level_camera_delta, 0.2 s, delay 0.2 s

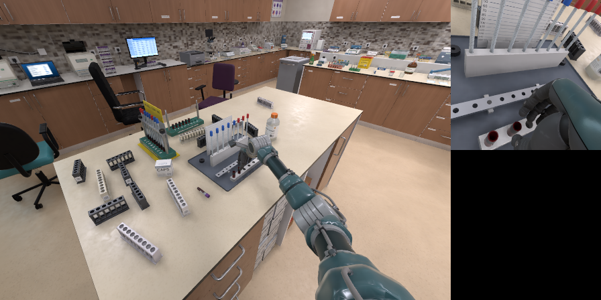R 74 577 676, -21 98 -1, 0 1 100, 26, tips 15 26 125, 21 68 125, 4 68 125, -13 68 122, -28 70 109. Base. Head -29 35. Camera 656, 0 58 81, 100 0 0

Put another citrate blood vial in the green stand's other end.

R499500499500500500500t500500500i500500500m500500500r500501500l500501500 B500500500 E501499
